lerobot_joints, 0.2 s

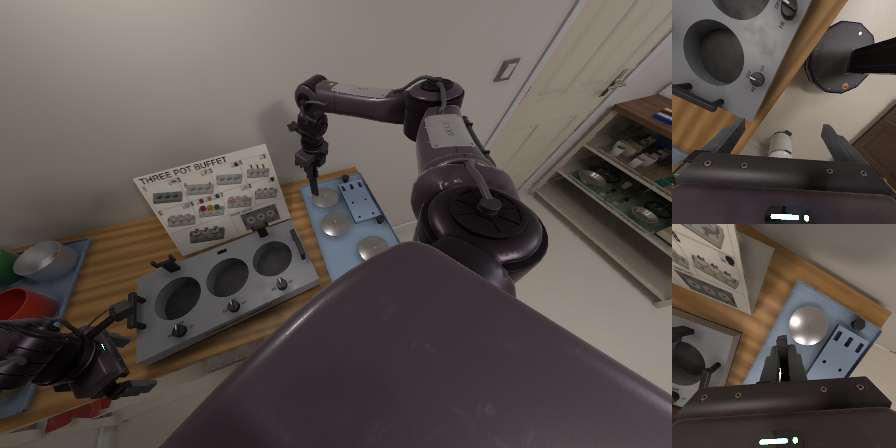R joints 82 62 -92 71 -72 -2 96, 555 -453 208, 15 0 -99, 5 -100 1, 11. L joints 110 42 -127 112 -62 5 -113, 435 193 215, 0 -1 -100, -100 -1 0, 110. Torso joints 919. Base. Head -49 55. Camera 104 -57 759, 37 -43 -82, -76 -65 0
{"right_j1.pos": 82.2, "right_j2.pos": 61.7, "right_j3.pos": -91.7, "right_j4.pos": 71.0, "right_j5.pos": -72.3, "right_j6.pos": -2.4, "right_j7.pos": 95.9, "right_grip.pos": 10, "left_j1.pos": 110.0, "left_j2.pos": 41.8, "left_j3.pos": -127.3, "left_j4.pos": 112.0, "left_j5.pos": -62.3, "left_j6.pos": 5.2, "left_j7.pos": -112.9, "left_grip.pos": 100, "t1.pos": 918.8, "forward.pos": 0.0, "left.pos": 0.0, "turn_left.pos": 0.0, "pan.pos": -49.4, "tilt.pos": 55.1}

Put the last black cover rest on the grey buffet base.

{"right_j1.pos": 83.7, "right_j2.pos": 57.3, "right_j3.pos": -90.4, "right_j4.pos": 74.6, "right_j5.pos": -75.3, "right_j6.pos": -2.5, "right_j7.pos": 92.7, "right_grip.pos": 0, "left_j1.pos": 109.9, "left_j2.pos": 41.8, "left_j3.pos": -127.4, "left_j4.pos": 112.0, "left_j5.pos": -62.2, "left_j6.pos": 5.1, "left_j7.pos": -112.9, "left_grip.pos": 100, "t1.pos": 919.0, "forward.pos": 0.0, "left.pos": 0.0, "turn_left.pos": 0.0, "pan.pos": -49.3, "tilt.pos": 55.1}
